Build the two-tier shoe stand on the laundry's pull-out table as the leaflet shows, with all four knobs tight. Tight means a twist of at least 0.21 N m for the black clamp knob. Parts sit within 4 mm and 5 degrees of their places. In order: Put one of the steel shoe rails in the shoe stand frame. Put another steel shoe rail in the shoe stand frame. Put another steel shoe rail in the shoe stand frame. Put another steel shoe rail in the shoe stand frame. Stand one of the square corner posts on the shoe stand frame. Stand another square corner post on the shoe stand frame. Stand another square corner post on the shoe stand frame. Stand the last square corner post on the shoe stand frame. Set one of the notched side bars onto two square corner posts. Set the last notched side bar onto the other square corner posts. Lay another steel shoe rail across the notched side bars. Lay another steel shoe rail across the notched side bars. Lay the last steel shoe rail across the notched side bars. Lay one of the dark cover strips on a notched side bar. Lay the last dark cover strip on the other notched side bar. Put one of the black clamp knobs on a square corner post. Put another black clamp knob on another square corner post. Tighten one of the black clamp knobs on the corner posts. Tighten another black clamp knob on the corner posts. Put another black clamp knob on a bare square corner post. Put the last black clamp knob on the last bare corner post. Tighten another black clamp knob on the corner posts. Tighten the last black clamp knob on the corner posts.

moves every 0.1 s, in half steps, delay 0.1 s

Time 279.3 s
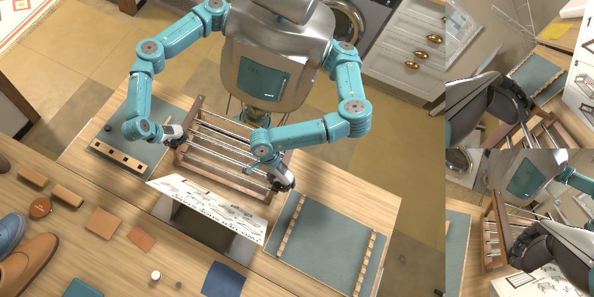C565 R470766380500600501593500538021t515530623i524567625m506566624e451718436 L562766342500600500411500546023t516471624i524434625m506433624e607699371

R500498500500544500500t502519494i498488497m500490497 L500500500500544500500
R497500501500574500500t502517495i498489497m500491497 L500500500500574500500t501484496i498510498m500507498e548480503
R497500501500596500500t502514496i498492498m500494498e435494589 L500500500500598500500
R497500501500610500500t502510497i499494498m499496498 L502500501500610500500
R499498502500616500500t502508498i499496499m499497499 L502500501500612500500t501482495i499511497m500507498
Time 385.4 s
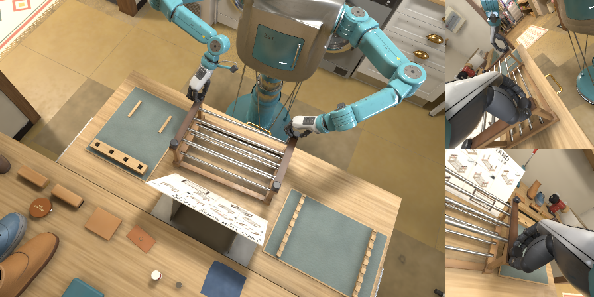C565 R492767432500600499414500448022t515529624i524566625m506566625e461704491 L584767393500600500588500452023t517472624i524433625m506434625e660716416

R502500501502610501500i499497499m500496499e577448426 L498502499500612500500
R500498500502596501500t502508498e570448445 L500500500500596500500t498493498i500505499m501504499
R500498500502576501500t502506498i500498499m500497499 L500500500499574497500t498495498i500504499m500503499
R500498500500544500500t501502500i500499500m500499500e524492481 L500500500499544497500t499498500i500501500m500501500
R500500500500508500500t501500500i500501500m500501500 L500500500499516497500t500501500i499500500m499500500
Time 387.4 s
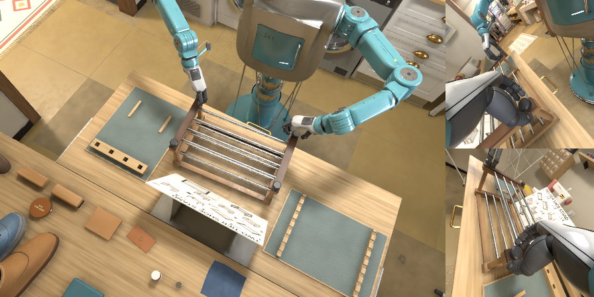C565 R491767432501600500543500410039t515520624i524574625m506574625e450705517 L584767393499600500593501462040t516481624i524426626m506426625e666716418

R500500500500416500500 L500498500500462500500
R500500500500406500500 L502500501500458500500
R501498498500394500500 L502498501499454502500
R503500499500388500500 L500500500499456502500e518482513
R503502499500390500500 L500502500500464500500
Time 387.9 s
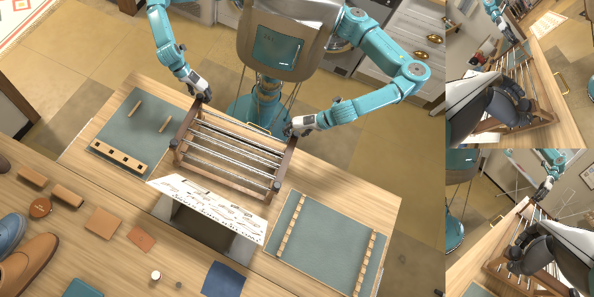C565 R491767432500600501593500462039t515520624i524574625m506574625e452714507 L584767393499600499600501495040t516481624i524426626m506426625e671714421

R503502499500414500500t500505500i500496500m500495500 L500500500500476500500t500495500i500506500m500505500
R500504500502456501500 L500504500
R500502500t500505500i500496500m500495500 Lt499495500i500506500m500505500
Rt500504500i500496500m500495500 L499500502500500500500t499496500i500506500m500505500
Rt500504500i500496500m500495500 Lt500496500i500506500m500505500
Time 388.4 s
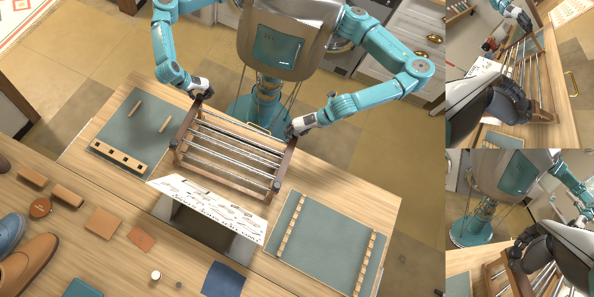C565 R491767432501600501598499521030t515524624i524570625m506570625e459716492 L584767393499600499599501514030t515476624i524432626m506431625e673711423

Rt500504500i500496500m500495500 Lt500501500m500505500
Rt500499500i500496500m500499500 Lt500501500i500501499m500505500
Rt500501500i500501500 Lt501492498i499505498m500502499
Rt501512497i499496499m500494498 Lt502478494i498510497m500506497
Rt502524492i499491497m500488495 Lt503474492i498512497m499509496
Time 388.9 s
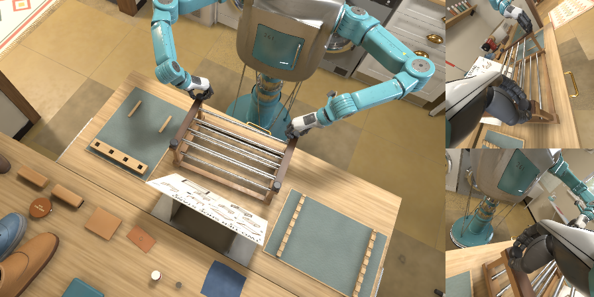C565 R492767432501600501598499521025t515526625i524566625m506566626e459716492 L584767393499600499599501514024t515475624i524436625m506436625e673711423

Rt503527490i498488496m499486494 Lt502476493
Li498513496m500509496
Ri498488497m499486494 Lm500510496
Rt502522492i499490497m500487495 Lt502476492i498514496
Rt502525491i499488496m500486494
Rt503530488i498486495m500484493
R500500500500508500500t502523492i498490497m499487495 L500500500500508500500
R500500500500518500500t501521493i498491497m499488495 L500500500500518500500
R498500499500528500500 L500500500500528500500
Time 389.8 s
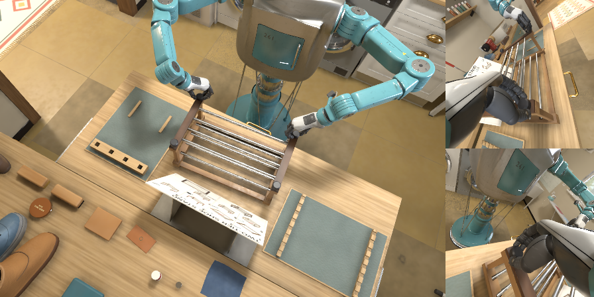C565 R491768432501600501599499517020t515529624i523564625m506565625e458716494 L584767393499600499600501510021t515473624i525437626m506437625e673712423

R500500500500536500500t503524492i499490497m500486495 L500500500501534498500t502478493i497513496m500509496
R500500500500538500500t504527490i499488496m500484494 L500500500501538498500t501475491i497514494m500510495
R500500500499538502500t505530488i498487496m499483493 L500500500500540500500t501472490i497516494m500511495
R500500500498538499500 L500500500500540500500t501469488i497517494m500512495
R500500500498540499500t506530488m498482492 L499500502500540500500
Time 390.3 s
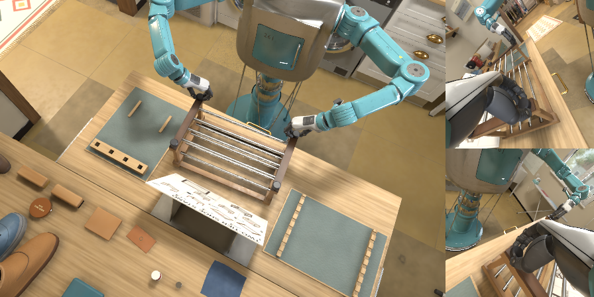C565 R492768432501600501599500489020t513530624i524564625m507566625e455716500 L584767393499600500598501482021t517472624i525437625m506437624e669715420

R498500499500540500500e487488536 L499500502501538498500t500469488
R498500499500540500500 L500500500501538498500
R499500497500540500500 L502500501500540500500
R499502497500538500500 L501500503498538499500e467498485
R498502499500532500500 L499500502499532497500
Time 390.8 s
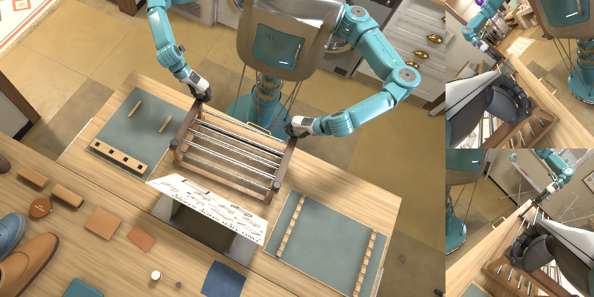C565 R492768432501600501588499452020t512530624i524563625m506566625e451714510 L584767393498600500584502446020t519472624i525436626m506437624e660717416

R498502499499524502500t509530488 L500500500501524498500t497470488
R497502497499514502500 L500500500500514500500
Rt512530488 L502500501500506500500
hold
L500500500
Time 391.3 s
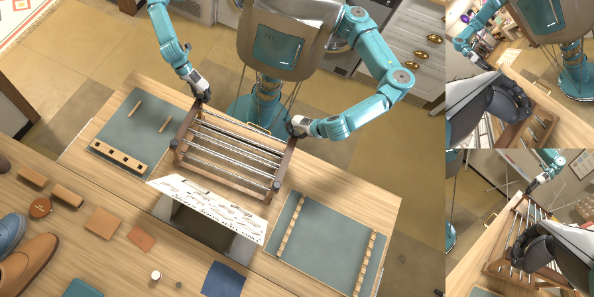C565 R492768433502600500581499441020t510530624i524562624m506567626e450714512 L584767393499600500576501435020t519472624i525437626m506437624e657717415

Rt513530488 Lt495470488
R497500497t507516495i499494498m499490496 L500498500t497484495i498509497m500506497
R497498497501504503500t499500500i500499500m500499500 L500496500t501500500i500501500m500501500
R497496497t500499500i500501500m500501500 L500494500t500501500i500499500m500499500
Rt500499500i499502500m500502500 Lt499501500i500499500m500498500
Rt501499500i499502500m500502500 Lt499501500i500498500m500498500
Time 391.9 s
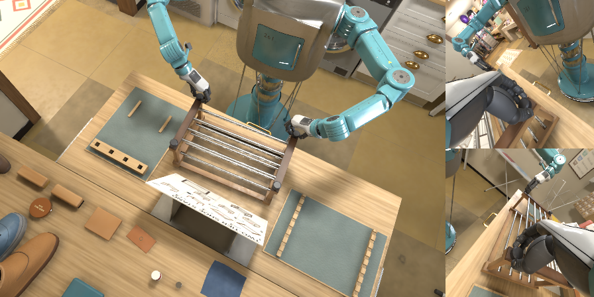C565 R492767432501600500580499440024t509527624i525564625m506568626e450714512 L584767393499600501576501434024t520475625i525435626m506436625e657716415

Rt501498500i500502500m500503500 Lt499501500i500498500m500498500
R496500499500500500500t503491500i500509500m500508500 L501500498t498507499i499491499m500491500
Rt505491500i500511500m500505499 Lt497507499m500491500
R498500499500484500500t505495500i499508500 L503500499500484500500t497504500m500494500
R498500499500452500500i500502500 L502500501500454500500
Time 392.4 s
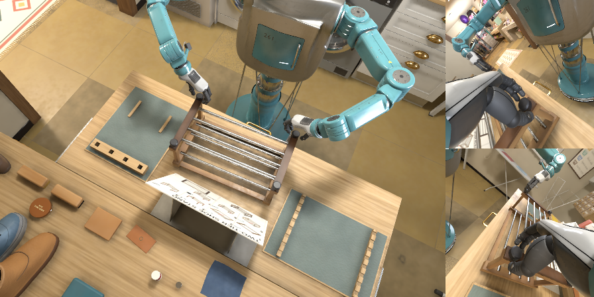C565 R491767432501600500582499443042t514518624i524575625m506575625e450714512 L584767393499600500578501438041t517481624i524426625m506426625e658716415

R501500498500430500500t501501500e519506445 L502500501500430500500t498499500e557490524
R503500499500422500500 L500500500500422500500
R503500499500422500500 L500500500500422500500t499500500i500501500
R502502501500422500500 L499500502500422500500e540480524
R500502500500438500500t500504500i500496500m500496500 L499500502499438502500t500496500i500504500m501504500
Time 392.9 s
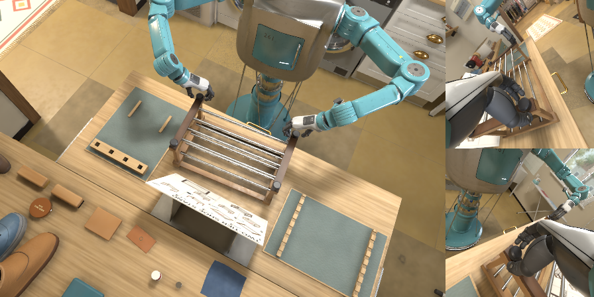C565 R491767432501600500600499507041t515519624i524575625m506575625e457716496 L584767393500600500600500500040t515481624i524426625m506426625e672713422

R500502500502468501500 L499500502499468502500i500504500
Rt500504500i500496500m500496500 L500502500t500496500i500504500m500504500
R498502499499500502500t500503500i500496500m500496500 Lt500497500i500504500m500504500
Rt500503500i500496500m500496500 Lt500497500i500504500m500504500
Rt500503500i500496500m500496500 Lt500497500i500504500m500504500
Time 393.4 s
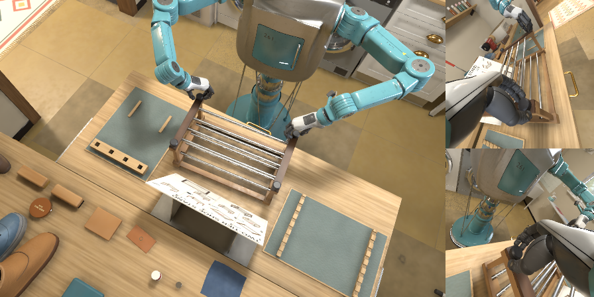C565 R491768432501600501598499521029t515524624i524568625m506568625e459717492 L584767393499600499599501514029t515476624i524432625m507432625e673712423

Rt500503500i500496500m500496500 Lt500496500i500504500m500504500
Rt500503500i500501500m500496500 Lt500496500i500499500m500504500
R500500500t500503500m500501500 Lt500496499i499502499m500502499
Rt500504499i499497499m500498499 Lt501484496i498508498m499507497
Rt501515496i498491498m500492497 Lt502473490i498514496m499512494
Rt502516495i499490498m500490497 Lt503469488i498515495m499514494
Rt502519494i499490497m499490496 Li498516495
Rt502520493i499490497 Lm500514494
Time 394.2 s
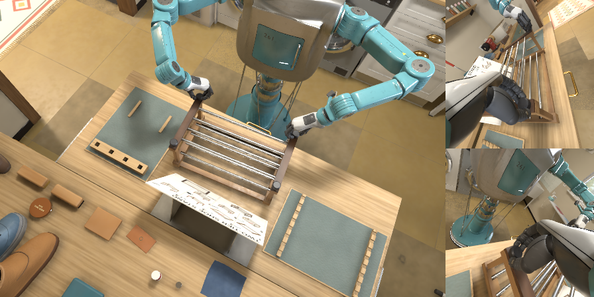C565 R491768432501600501598499521021t515529624i524566625m506563624e459717492 L584767393500600499599500514021t516471624i524435625m507436624e673712423

Rt502522493i498489497m499490496
Rm500490496
Ri498488497
R500498500500506500500 L499498502500506500500
R500498500500514500500t503523492 L499498502500514500500
R500500500500522500500m500489496e489494517 L498500499502522501500
R500500500499530502500t503524491i498487496 L500500500502532501500
R498500499499538502500t505527490i498486496m499487495 L499500502500538500500
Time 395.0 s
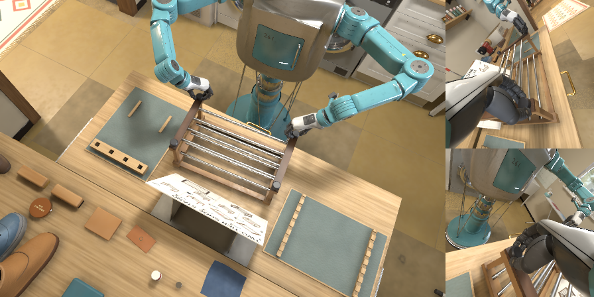C565 R492768432501600501600499509020t513529624i524565625m507564625e457716496 L584767393500600500600500502021t518471624i524435625m507437624e672713422

R497500501500540500500t506529489i498485495m499485493 L499500502499538502500
R497500501500540500500t508528489 L499498502500538500500t498471488m499512495e477504487
R498500499500540500500e485492535 L499498502500540500500
R498500499499540502500t511528489 L499498502500540500500
R496500499497540501500 L501500503500540500500t494471489i498517494m500510496
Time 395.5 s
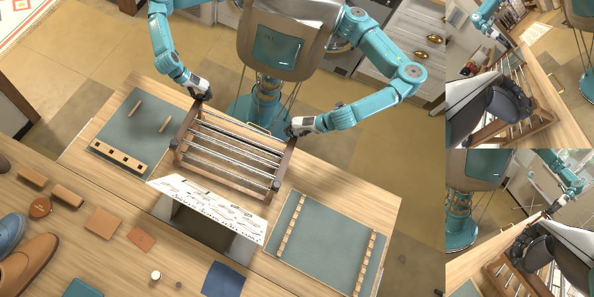C565 R492768432501600501598499478019t509530623i525563625m507564625e453716503 L584767393499600500596501472020t521471624i523434625m506439624e667714419

R496500499497540501500t515528489i496488496m498484493 L501498503500540500500
R496500499499540502500 L501498503501540498500
R496500499500538500500t518528489m498483493 L500498500501538498500t493472488i499518494m500508496
R498500499500532500500 L502500501499530497500
R496500499499522502500t520529489m498482492 L501498503499520497500
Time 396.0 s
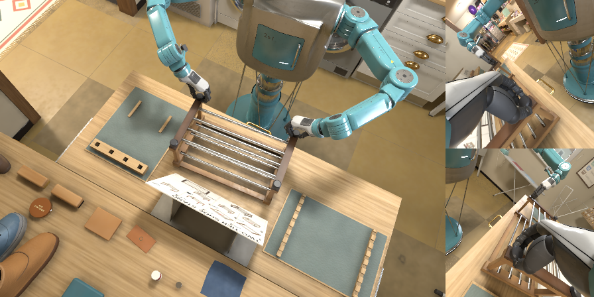C565 R492768432501600501585499448018t506531623i525562624m508565625e451714510 L584768393498600501581502441018t519470624i523433625m505441623e659717416

R496500499499512502500 Lt493472489m500506498
Rt522529488
Rt523529488m497481491
Rt524530488 Lt492472488
Rt514523493i497491497m498485494 Lt495479492i498514496m500504498
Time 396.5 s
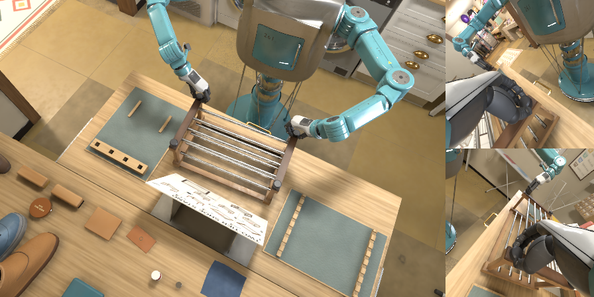C565 R492768432502600500581499441018t505531623i525562624m508565626e450714512 L583767393499600501576501435018t519470624i524434625m505441624e657717415

Rt507508499i499497499m500495498 L502496501t498493498i499505499m500501499
Rt500499500i500501500m501500500 L502494501t500501500i500499500m500499500
Ri500501500m501501500 Lt500501500i501499500m500499500
Rt501498500i500501500m501502500 L502496501500502500500t500501500i501498500m500498500
R499498502t501498500i500502500m500503500 L503496503t500501500i500498500m500498500
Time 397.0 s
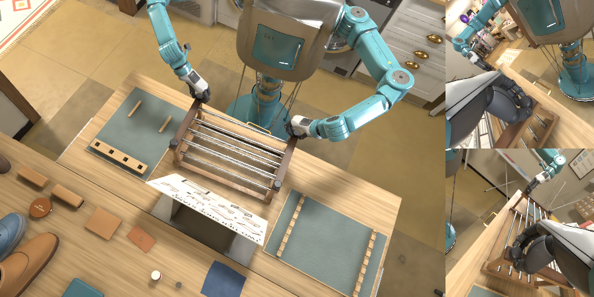C565 R491768432501600500580499440021t504529623i525564625m508566626e450714512 L583767393499600500576501435022t519473624i524431626m505440624e657717415

Rt503494500i499505500m500505500 L505498504t500505500i500495500m500493500
R500500500t506488501i500513500m499510500 L504500506t498510500i500491500m501485501
Rt507491501i498513500m499507499 L505502504498494499500t497510500i500494500m501483501
Rt506495501i499506500 L504502501498468499500t497505500i500498500m501491501e532490512
Rt504499501m499501500 L502500501500440500500t498501500m501499500
